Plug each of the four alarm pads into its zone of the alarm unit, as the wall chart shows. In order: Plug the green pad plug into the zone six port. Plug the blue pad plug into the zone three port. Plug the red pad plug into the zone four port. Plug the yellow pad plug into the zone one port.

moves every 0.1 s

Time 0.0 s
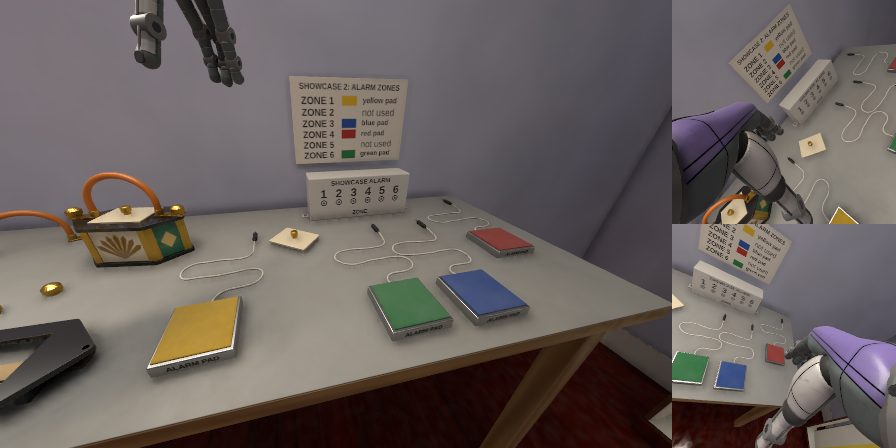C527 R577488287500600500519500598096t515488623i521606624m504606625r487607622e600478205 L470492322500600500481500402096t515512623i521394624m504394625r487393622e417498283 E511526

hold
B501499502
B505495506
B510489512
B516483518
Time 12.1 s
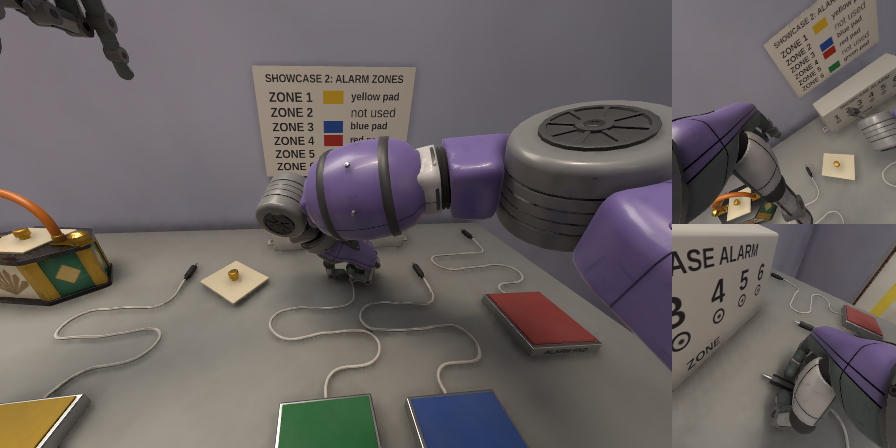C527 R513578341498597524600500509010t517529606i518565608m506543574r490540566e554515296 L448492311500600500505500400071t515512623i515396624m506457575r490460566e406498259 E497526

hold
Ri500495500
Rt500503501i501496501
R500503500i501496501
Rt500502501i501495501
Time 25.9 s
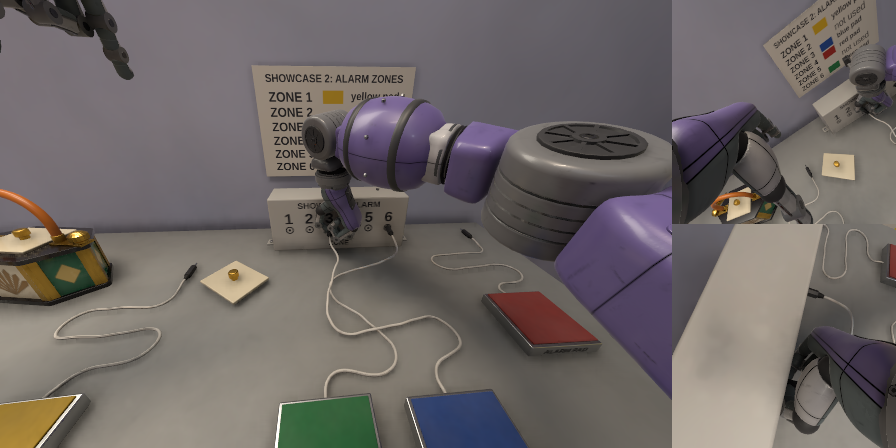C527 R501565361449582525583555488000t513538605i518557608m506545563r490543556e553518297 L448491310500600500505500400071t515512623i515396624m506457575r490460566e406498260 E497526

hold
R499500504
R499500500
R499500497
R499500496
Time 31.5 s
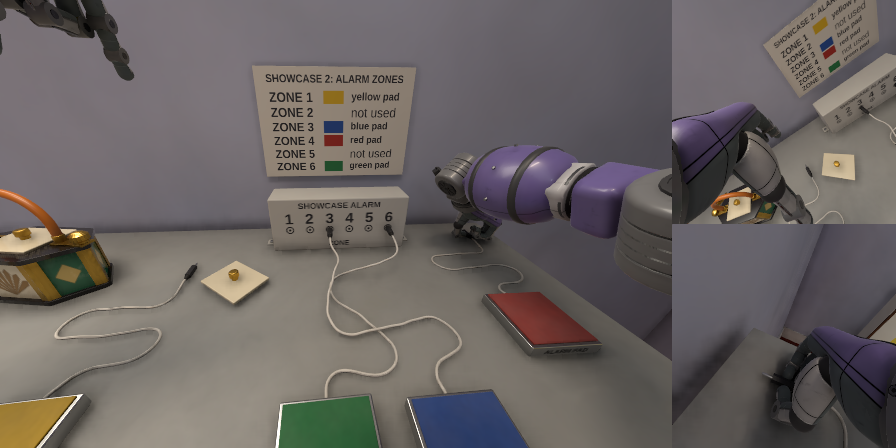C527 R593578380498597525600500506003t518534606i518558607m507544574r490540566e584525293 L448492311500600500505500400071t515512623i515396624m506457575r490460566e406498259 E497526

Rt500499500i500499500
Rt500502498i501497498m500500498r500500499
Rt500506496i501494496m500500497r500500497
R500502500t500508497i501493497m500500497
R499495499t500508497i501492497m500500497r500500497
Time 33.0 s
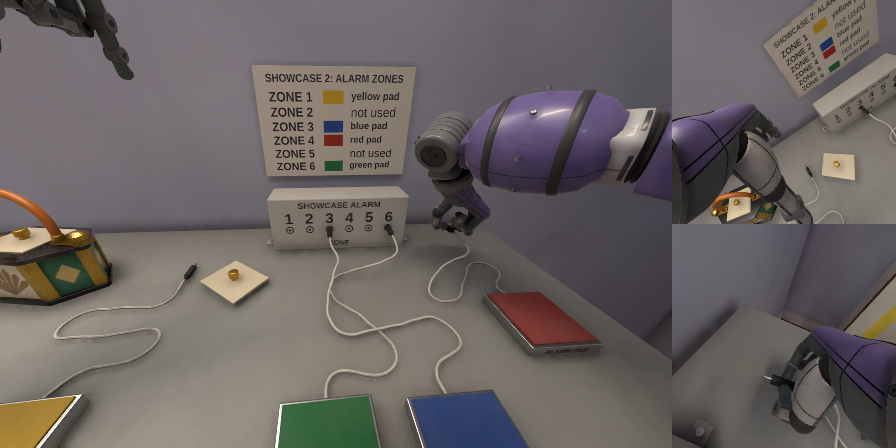C527 R566562359486596524599513504001t518535606i519557608m507545563r490542556e591512285 L448492311500600500505500400071t515512623i515396624m506457575r490460566e406498259 E497526

R461489478499500506500t501508496i501492495
R458490481499501506500t501509496i501491495
R458492485499501506500
R457494490499500507500t501506498i501493497
R456496494499501507500t501503499i500496498
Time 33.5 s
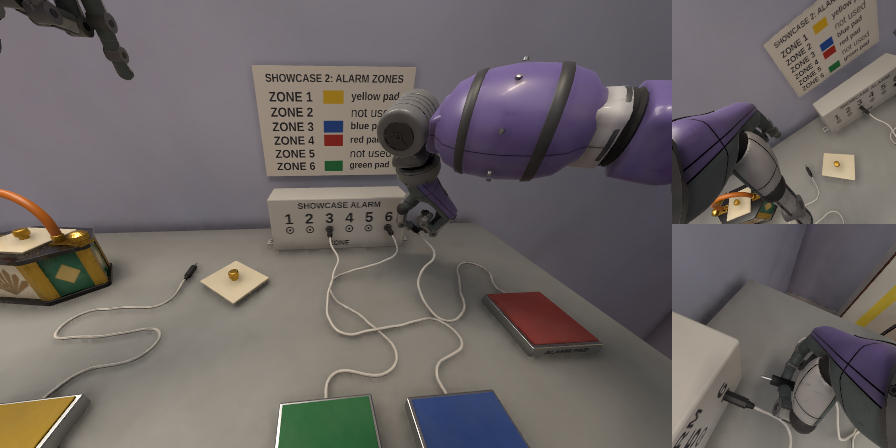C527 R542557351475594523597525503001t517535606i519557608m507545563r490543556e585509287 L448492311500600500505500400071t515512623i515396624m506457575r490460566e406498259 E497526

R454498497499501507500
R454499499499501506500e471497509
R456500500499500506500
R459501501499500506500t501505498
R468508503499501505500
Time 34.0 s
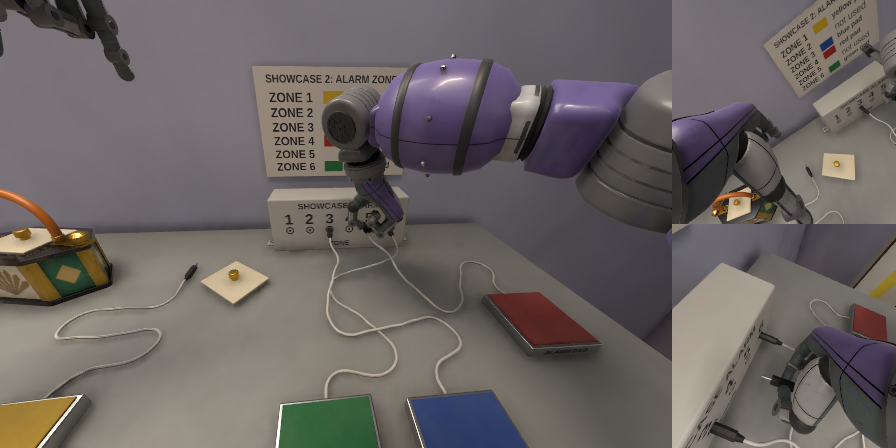C527 R518558350465591522594535501001t518535606i519557608m507545563r490543556e569509292 L448492311500600500505500400071t515512623i515396624m506457575r490460566e406498259 E497526

R478514505500501503500
R489518506500500502500t501504498
R497519507
R500513505
hold
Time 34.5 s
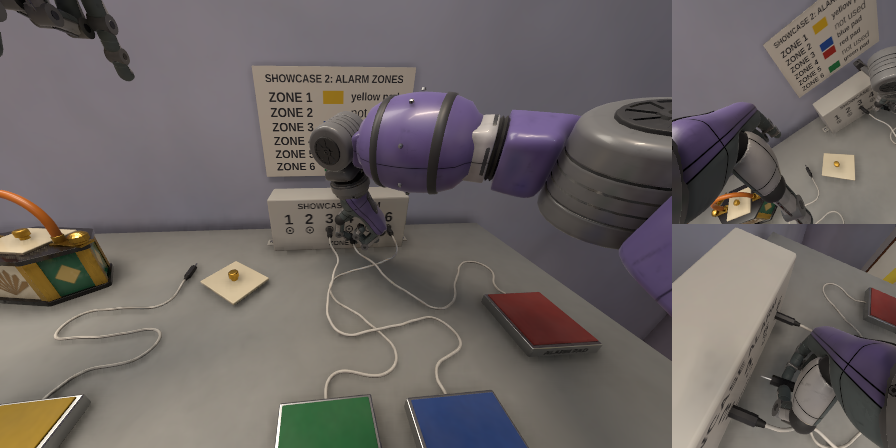C527 R514566353463590522593538501001t518535606i519557608m507545563r490543556e564514295 L448492311500600500505500400071t515512623i515396624m506457575r490460566e406498259 E497526

hold
R500500505501502500500
R499500510502504500500
R498500511
R499499509
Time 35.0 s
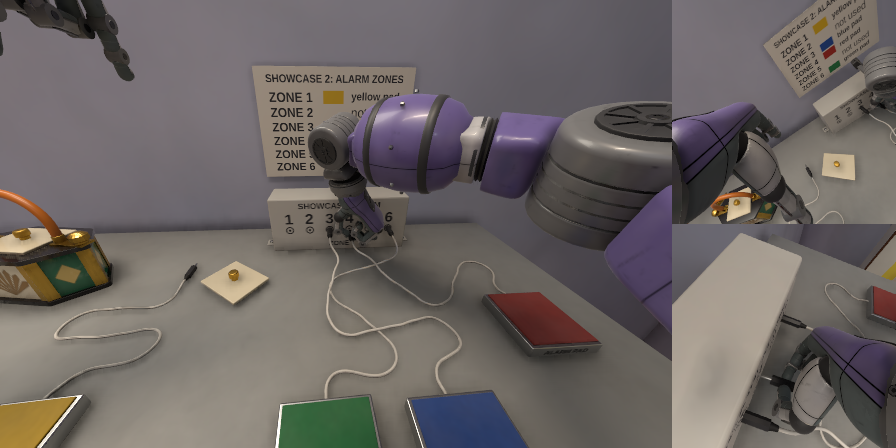C527 R513565357464590524593538498001t518535606i519557608m507545563r490543556e562515295 L448492311500600500505500400071t515512623i515396624m506457575r490460566e406498259 E497526

hold
hold
R500500501
hold
hold
R499501500500501500500t502506498i501494497m500500501r500500501
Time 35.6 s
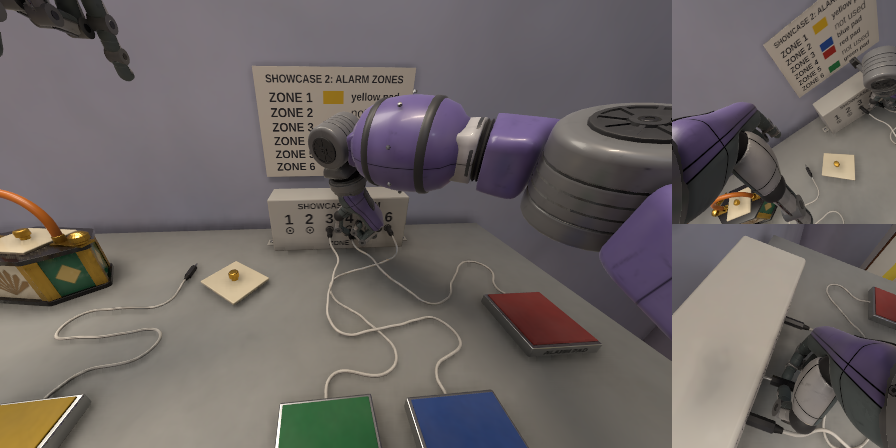C527 R513565358464590525593538498001t518535606i519557608m507545563r490543556e561515296 L448492311500600500505500400071t515512623i515396624m506457575r490460566e406498259 E497526

R499501501500502500500t502509496i501491495
R499500504t502512494i502488493
R499500506t502512494
R499500506499502500500t503515493i503487492m500500499r500500499
R499500506498504500500t503517491i503484490
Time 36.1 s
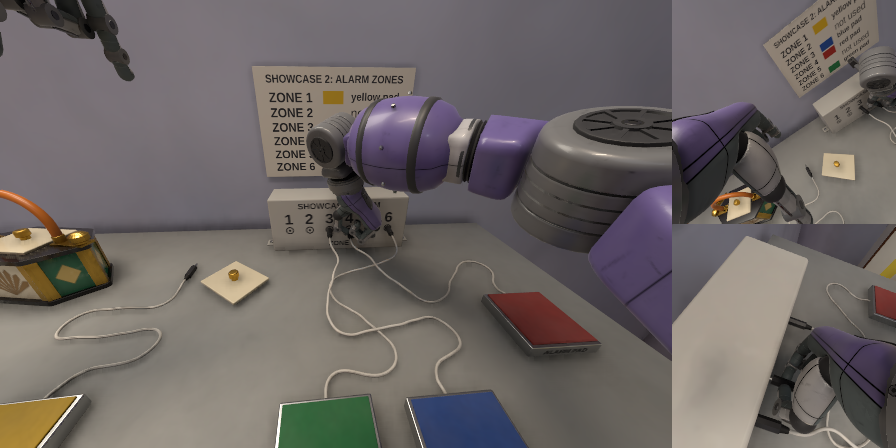C527 R513566360465590525593538495000t517536606i519556608m507545564r490543557e558516296 L448492311500600500505500400071t515512623i515396624m506457575r490460566e406498259 E497526

R499500508498505500500t504519489i504482488
R498501509498505500500t505521487i505480486
R498501509499504500500t505523485i505478484
R499501509t506523484i506477482
R499501508t506523484
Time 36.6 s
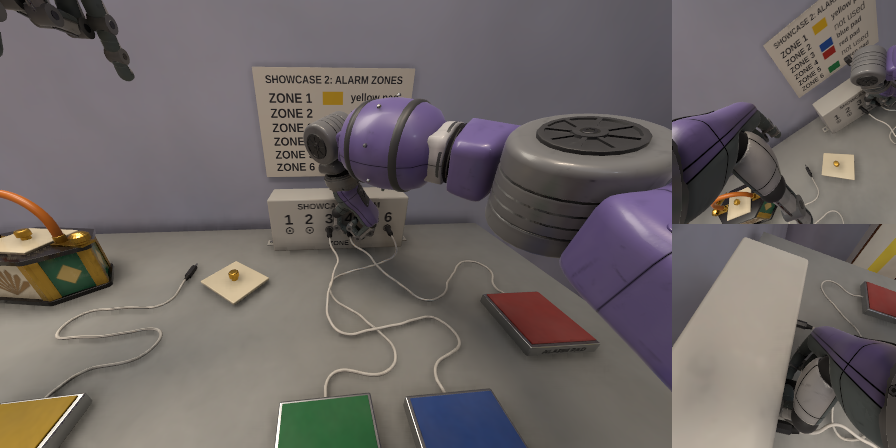C527 R512565362467591525592537488000t515537605i518557608m507545563r490543556e553517297 L448492311500600500505500400071t515512623i515396624m506457575r490460566e406498260 E497526

hold
hold
hold
R499501504 L497513506501492499500t500497501i500503501
R499501501 L494525510502485498500t500492501i500508501
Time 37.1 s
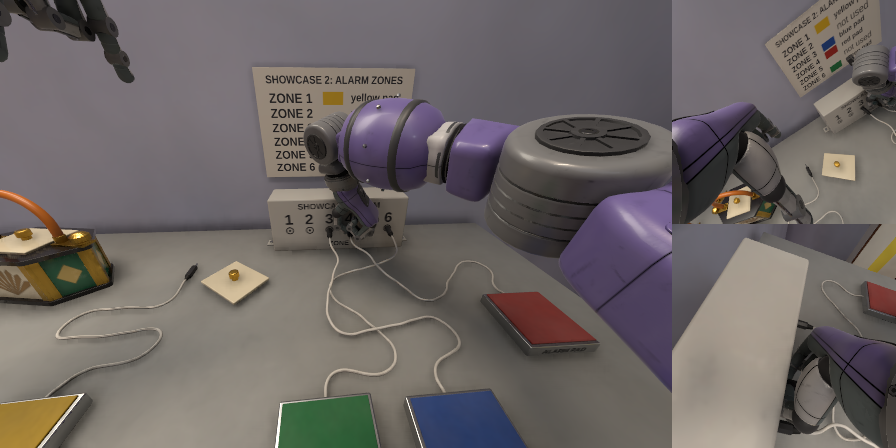C527 R512565362467591526592537488000t514537605i518557608m507545563r490543556e553517297 L448494311501600501510501400070t515512623i515397625m506457575r490460566e405499260 E497526

R499501500 L493530512502483498500t500489501i500512501
R499501500t505518489i504481488 L494529511502482498500t500488500
R499500500t501507497i501493497 L494529511502481498500t500490497i500505497
R500499499t499500500i500500501 L493528510502482498500t500490491i500507490
R503491496t500499500i500501500 L493529510502482498500t500488483i500511482
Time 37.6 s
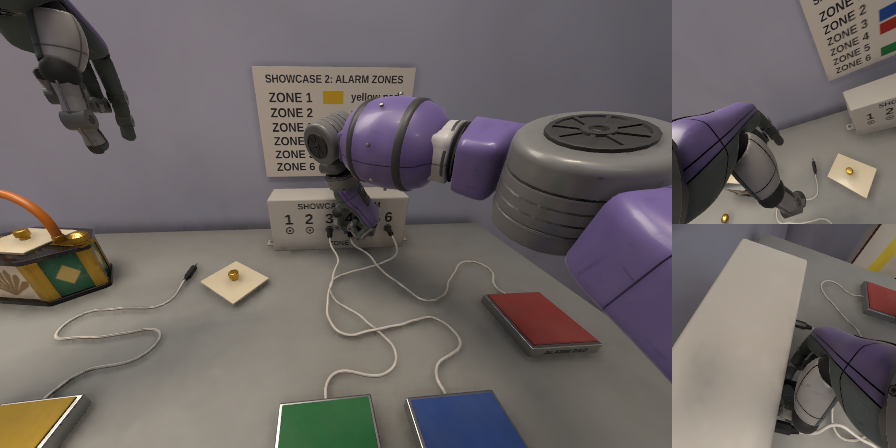C527 R513565361467591526592537488000t514537606i518558609m507545563r490543556e554516296 L445509317503600506543504410043t516493621i515414623m506457575r490460566e401506260 E497526

R507482492499499500500t500500499i500499499 L494528509502482498500t501491486i501510485
R513476486499497500500t500500499i500499498 L495528509502483498500t500490491i501509492
R518474481499495499500t501496500i500504499m500499503r500499503 L495528509502483499500t501490497i502510498e499507503
R522474478499493499500t502490502i499510500m500499506r500499505 L495528509502482499500t501489499i501511500e500504502
R524473476498492499500t501485501i498514500m500500506r500499505e532481486 L494527509503482498500t501492500i500505500e500504503
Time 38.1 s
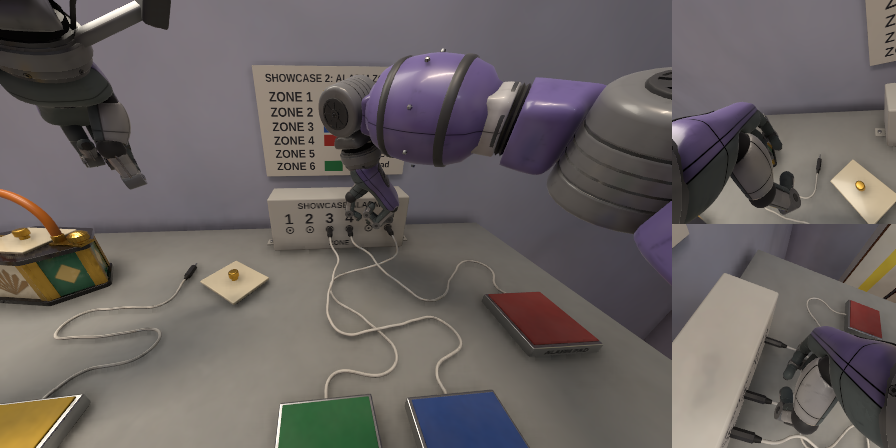C527 R520553353466591522593536494006t515532606i518563607m507544566r490542559e566509293 L442525322504599511570505429017t517476606i517432608m506457575r490460566e400511262 E497526

R524472475498491499500t499485502i498516500m500500506r500499506 L494528510503482498500t500499500i500502499e501506505
R521475477499492498500t499484509i498517509m500500505r500499505 L494528510502482498500t500496498i502509496m500500497r500500498e503504506
R518480482499494499500t499488509 L495529510502482498500t500502500i500502500m500499500r500501500e504504507
R514485487499495499500t498493505m499500502 L495528509502482498500t500500499i500501500r500500501e504504507
R507492493t499497501r500500501 L494528509502482498500t500500501i499497502m500500501r500500501e505504508
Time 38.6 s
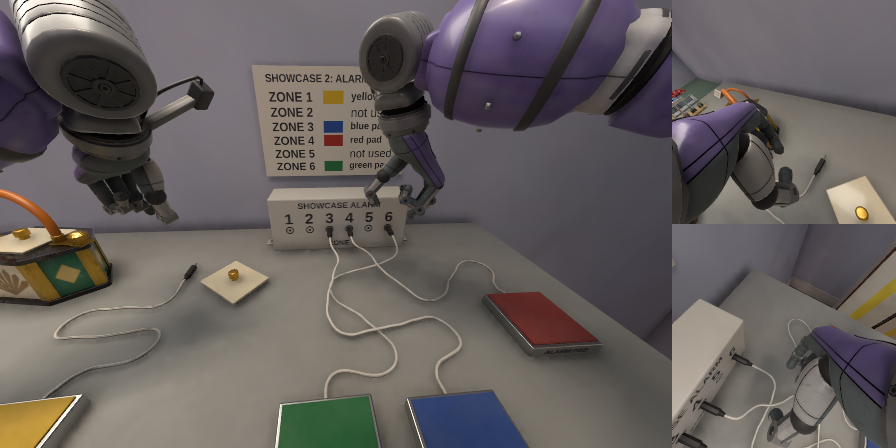C527 R531540342465592516594534506039t514510615i515585616m506544573r490541565e580502285 L438540328503599517590504457011t517473606i518437607m506456574r490460566e402513265 E497526

R502497497t500499500 L494528510502483498500e506505509
Rt502499501 L494529510502483498500e505507509
L495529510503482499500e507508511
Rt501500500 L495528510503482499500e509507512
L495527509502482498500e509503510
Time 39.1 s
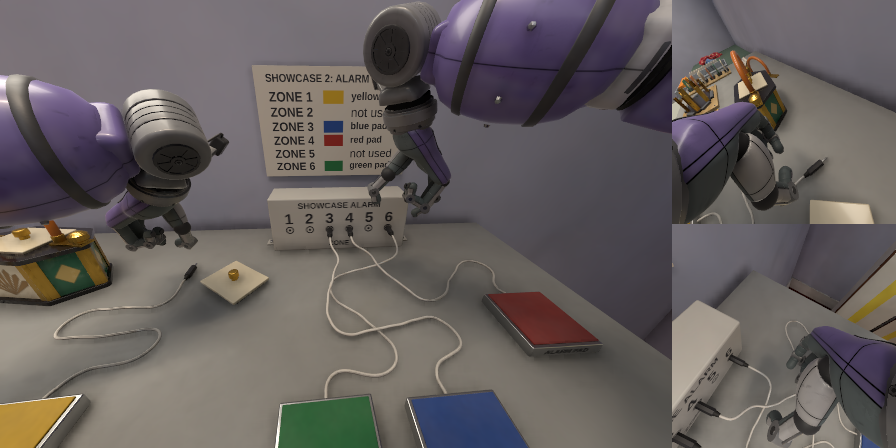C527 R532540341465592516594534506040t515509616i515585617m506544574r490541566e580501285 L435556333500598522599503490010t517471607i518435608m506456574r490460566e405517271 E497526

L495527509502483498500e510499509
L495525508502484498500e510500509
L497515505501490499500e506500505
L499505502e503499502
hold
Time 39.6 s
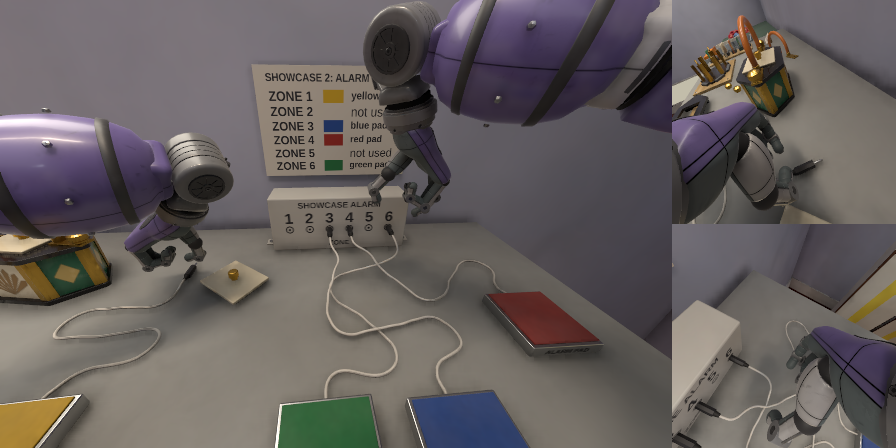C527 R532539341465593516594534506040t515509615i515585617m506544574r490541566e580501285 L433566337497597524599500513010t517471607i518435608m506457574r490460566e409517274 E497526

hold
L499511505
L498521510501501500500
L497523509
L498519506
